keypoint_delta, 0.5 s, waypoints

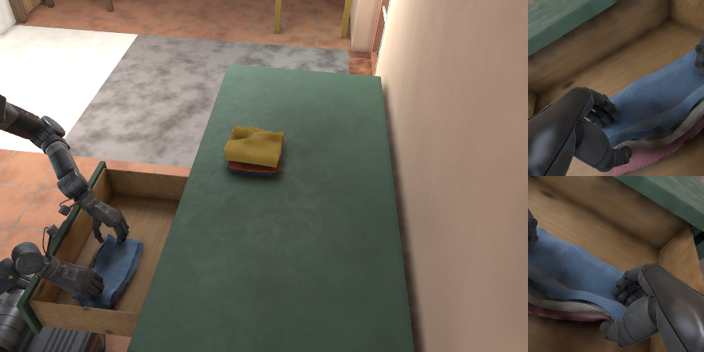R -501 1194 785, -1 98 21, 99 4 -12, 42, tips 15 18 125, 21 76 125, 4 74 125, -12 75 122, -27 78 110. L -479 1192 956, -6 98 -20, -99 -4 12, 42, tips 15 -18 124, 21 -75 125, 4 -75 125, -12 -76 121, -28 -77 109. Base. Camera 1878, 1 68 73, 100 -2 0

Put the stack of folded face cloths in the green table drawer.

R504472495498499501489502502t500500500i500500500m500502500r500500500l500500499 L504473503499499501490502502t500500500i500499500m500500500r500500500l500500500 B500500500
